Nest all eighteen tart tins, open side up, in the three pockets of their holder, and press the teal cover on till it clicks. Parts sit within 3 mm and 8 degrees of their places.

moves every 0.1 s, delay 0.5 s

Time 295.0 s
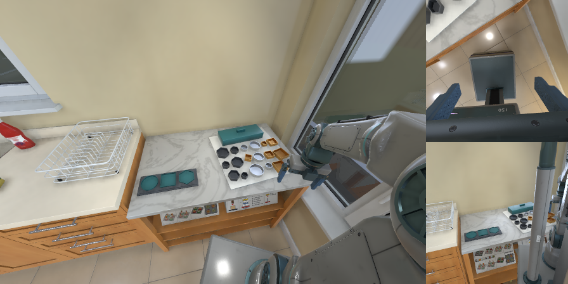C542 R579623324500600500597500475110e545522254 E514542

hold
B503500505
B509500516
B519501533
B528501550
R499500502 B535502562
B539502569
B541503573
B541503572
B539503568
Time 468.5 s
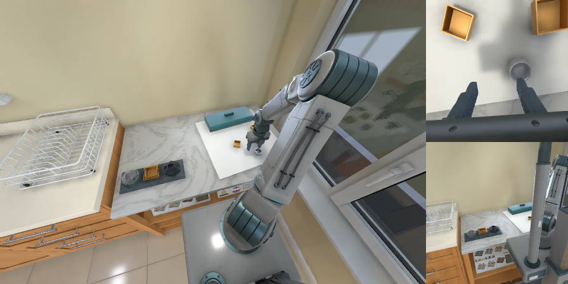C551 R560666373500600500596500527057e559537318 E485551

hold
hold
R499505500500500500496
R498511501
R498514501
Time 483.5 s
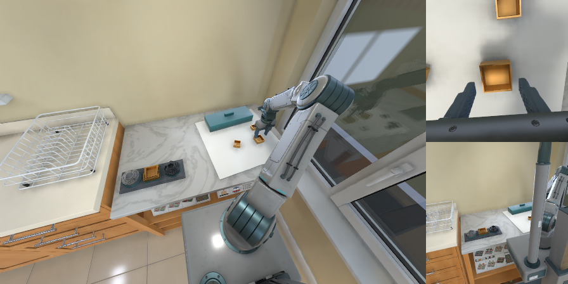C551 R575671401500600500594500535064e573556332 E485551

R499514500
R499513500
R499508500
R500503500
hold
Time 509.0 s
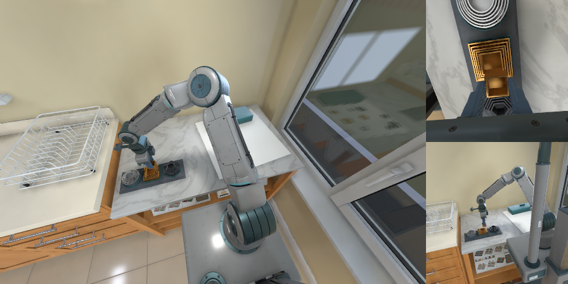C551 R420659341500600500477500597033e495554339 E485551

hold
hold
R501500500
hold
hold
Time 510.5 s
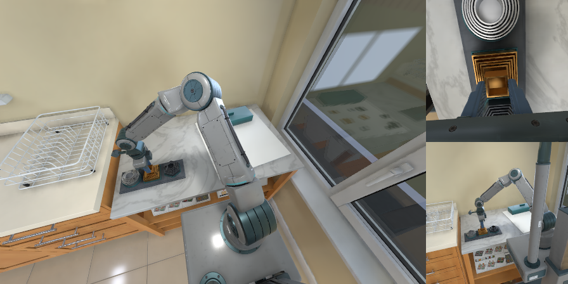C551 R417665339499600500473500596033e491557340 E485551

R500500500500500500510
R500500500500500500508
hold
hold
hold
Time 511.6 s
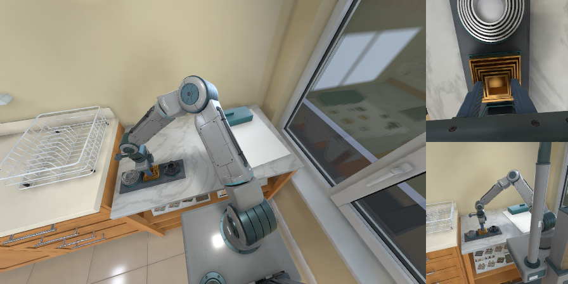C551 R417671339499600500473500596041e489560341 E485551

R537481536500499499500e537489503
R541491540e536494506
R541495541e535497507
R541499541500499500500
R541500541
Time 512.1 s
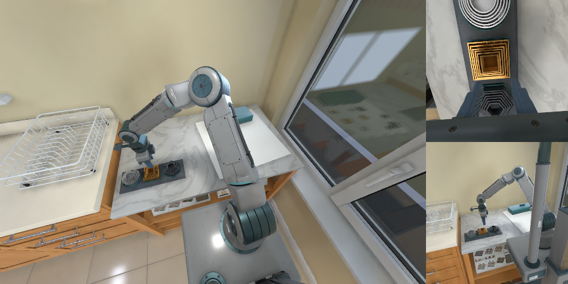C551 R423656344499600500472500596041e497554340 E485551

R541500541500499500500
R542500541
R542500541500499499500e529508506
R541500541e528509507
R541500541e526510506
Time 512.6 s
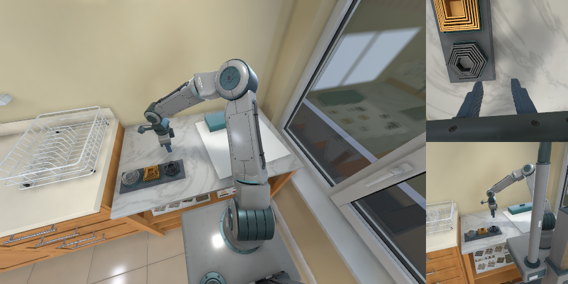C551 R443653365499600500471500596041e516550343 E485551

R541500541500499500500e524510505
R542500540e523512506
R541500541e521512506
R541500541e519514507
R541500541501499500500e517516508
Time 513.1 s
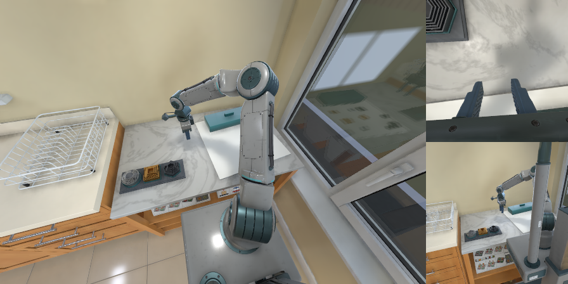C551 R465653387500600500470500595041e531553346 E485551

R541500540e516517508
R542499540500499499500e513519509
R541500541
R541500541500499500500
R541501541
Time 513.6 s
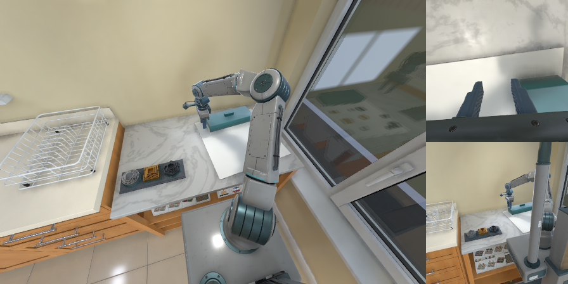C551 R487653408499600500468500595041e543560349 E485551

R541501540501499500500
R539503540
R538505538
R530508530
R520510521
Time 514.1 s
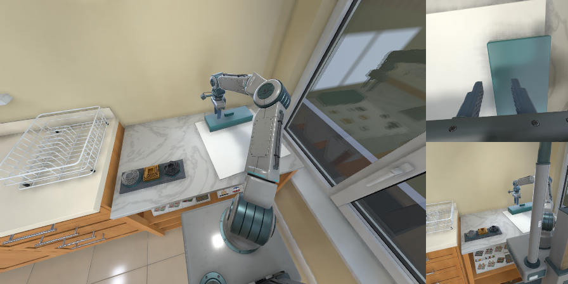C551 R508653430499600500466500594041e549570354 E485551

R509507511
hold
R500500500
hold
R500501500500499500495
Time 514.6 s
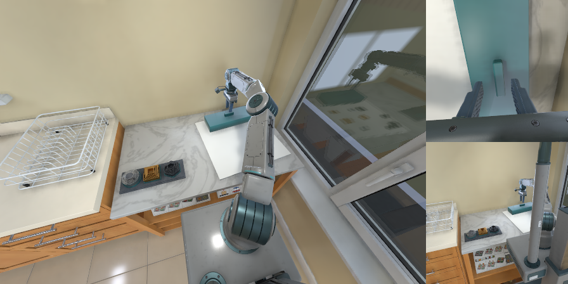C551 R527655448499600500466500594041e546586362 E485551

R498506497
R497512495500499500500
R498518496
R499521499
R500520500e504511502
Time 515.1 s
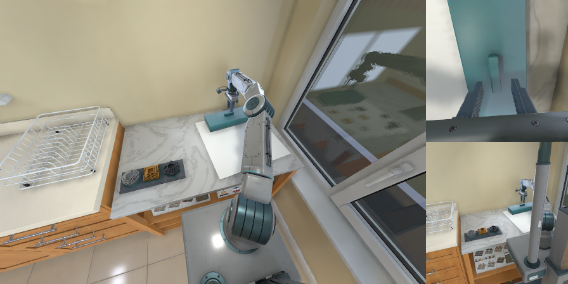C551 R528657450500600501465499594040e545590363 E485551

R500516500
R500509499
hold
R500500500
hold
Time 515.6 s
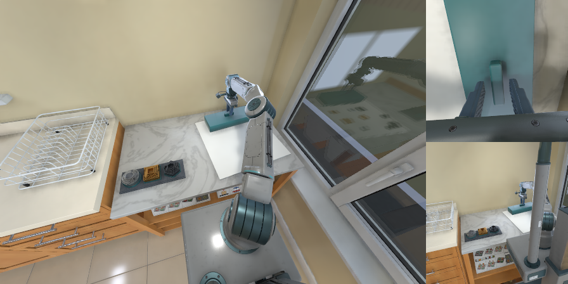C551 R528665449500600500464500593036e546591363 E485551

R500500501500500500464
hold
hold
hold
hold
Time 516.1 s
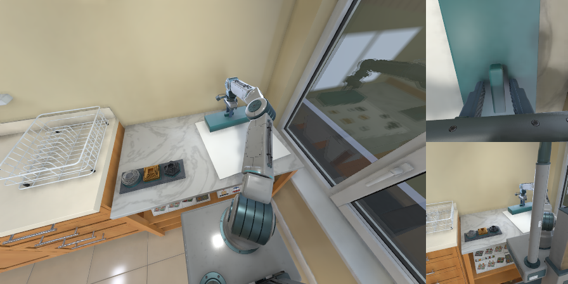C551 R528668448500600500464500593036e547594364 E485551

hold
R500488499
R499476498
R492462491
R483457482500501500500
R473462473
R465474465e507464483
R460486461
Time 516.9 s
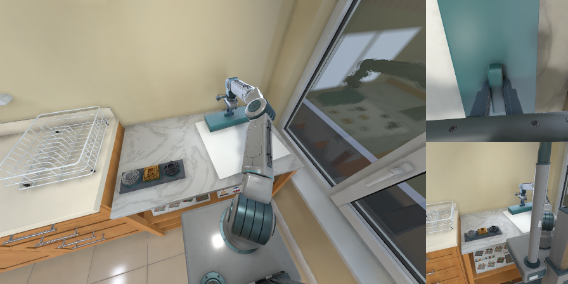C551 R527667448500600500464500593018e547593363 E485551

R460492460500501500500
R459496459
R458499459499501500500
R458500459
R458499459e490483491
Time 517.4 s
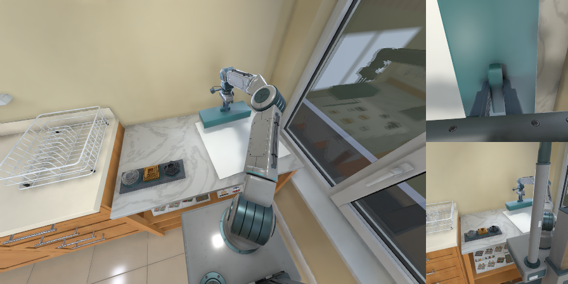C551 R517649438500600501465499594018e549575357 E485551

R459498459500501501500
R459499460
R459499459500501500500
R459499459
R459499459500501500500e479489494
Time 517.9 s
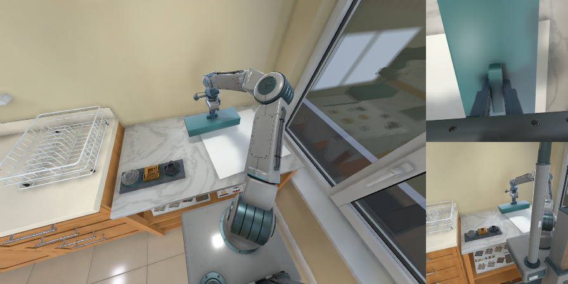C551 R496648417500600500467500594018e546561349 E485551

R459499459
R458499459
R459499459499501500500
R459499459
R459499460e473496496
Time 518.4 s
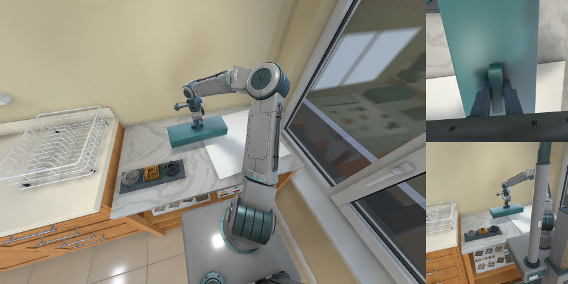C551 R474648395500600501469499595018e538553345 E485551

R459499459500500501500e473498496
R459499459500501501500e471499494
R459499459e468499493
R459499459500501500500e467501494
R459502460
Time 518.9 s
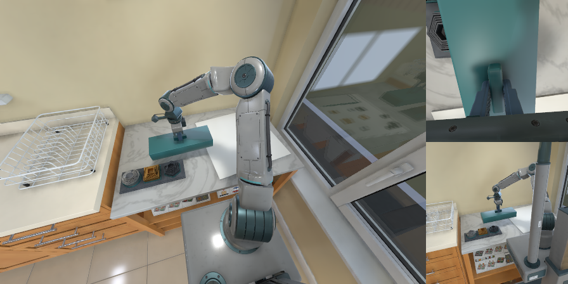C551 R452648374500600500471500596018e524549342 E485551

R462504462500501501500
R470507470
R480509479
R490506490
hold
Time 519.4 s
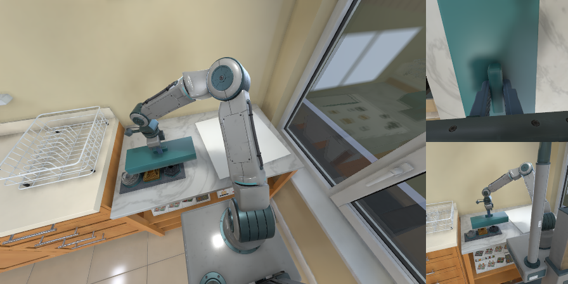C551 R431648352500600500473500596018e508548339 E485551

hold
hold
R500507501
R500516500
R501522500
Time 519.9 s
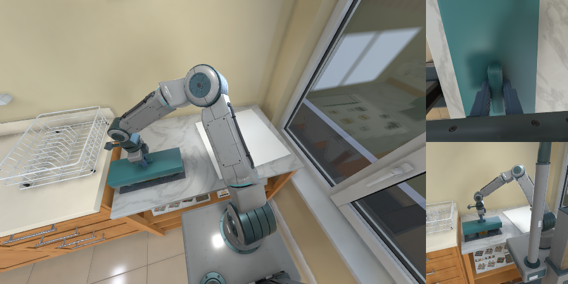C551 R417652338500600500473500596018e495551336 E485551

R500523500
R500520500
R500516500
R501509500
hold
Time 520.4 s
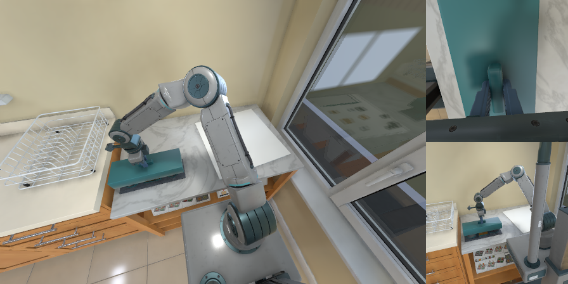C551 R417655339499600500473500596018e494552337 E485551

hold
hold
R499500499
R499501498
R499502498
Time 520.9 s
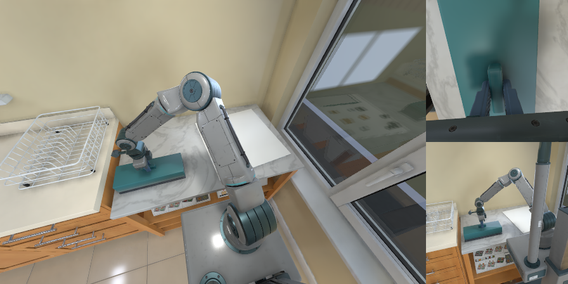C551 R417665339500600500473500596018e491556339 E485551

R500503499
R500504500
R501504500e500505504
R500503500
R500502500
hold
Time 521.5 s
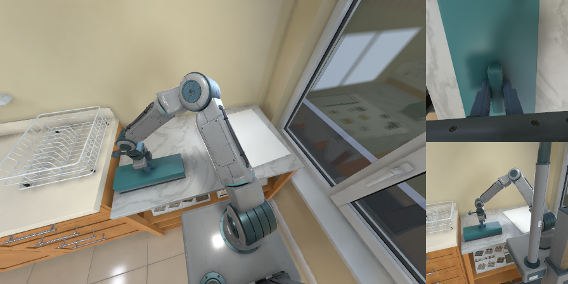C551 R417666338499600500473500596018e490557339 E485551

hold
R500503500
R500506500
R500508500
R500511500
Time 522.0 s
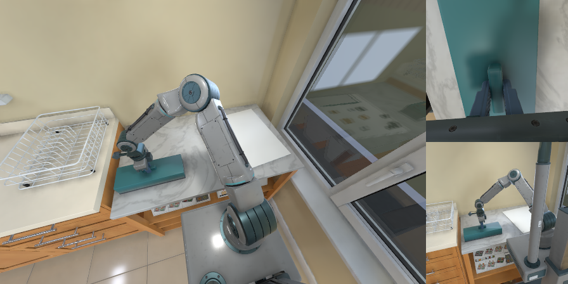C551 R417667338500600500473500596018e490559341 E485551

R500512500
R500513499
hold
hold
R500509499
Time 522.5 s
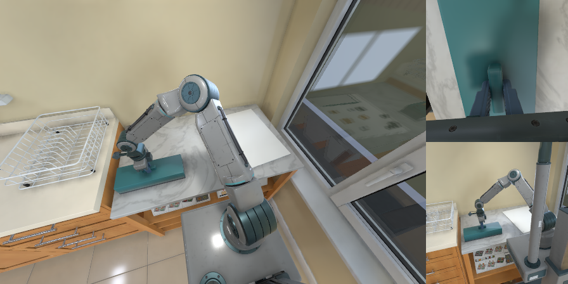C551 R416668339500600500473500596018e489559341 E485551

R500505499
R500501499
R500498499
R500497499
R500496499
R500495499
hold
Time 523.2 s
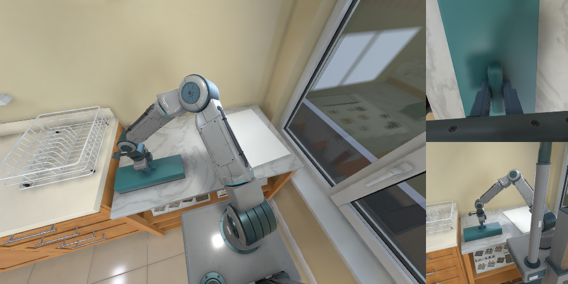C551 R417668339500600500473500596018e489559341 E485551

hold
R500496499500500500523
hold
hold
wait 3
R501491500
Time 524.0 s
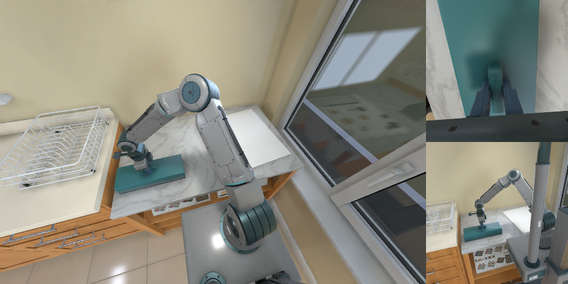C551 R417668338500600500473500596023e490558340 E485551

R501480500
R500468500
R500462499
R500459499e514483491
R501459500e514485492
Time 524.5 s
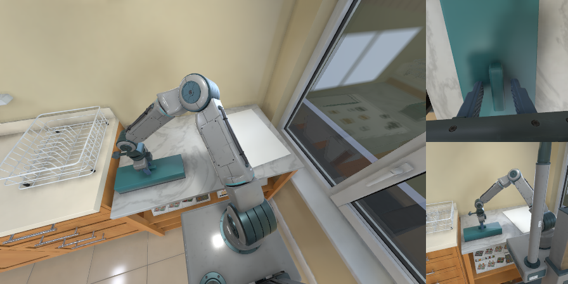C551 R417667338500600500473500596041e490558340 E485551

R501465500
R500475500
R500487499
R500495500
hold
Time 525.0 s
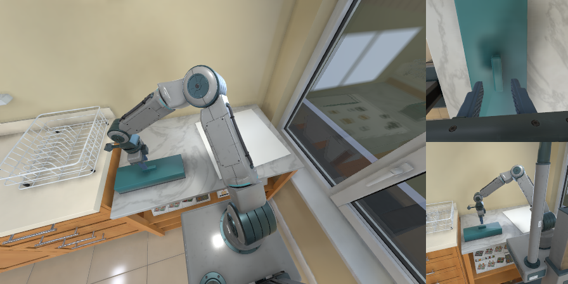C551 R417651338500600500473500596041e495551336 E485551

hold
hold
hold
hold
hold
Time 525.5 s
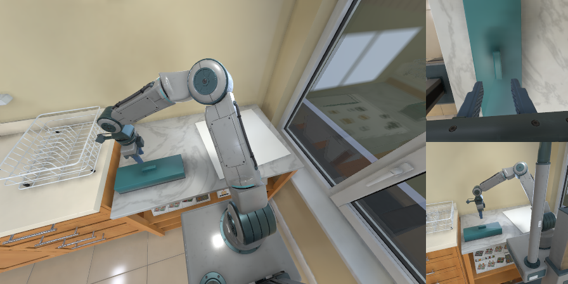C551 R417639338500600500473500596041e498546333 E485551

hold
hold
hold
hold
hold
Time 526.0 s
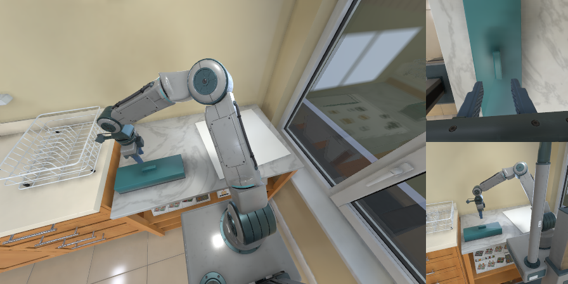C551 R417639338500600500473500596041e498546333 E485551

hold
hold
hold
hold
hold
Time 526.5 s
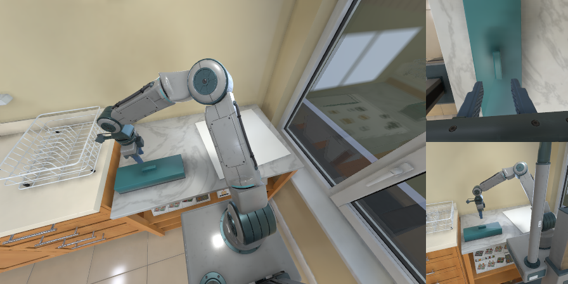C551 R417639338500600500473500596041e498546333 E485551

done
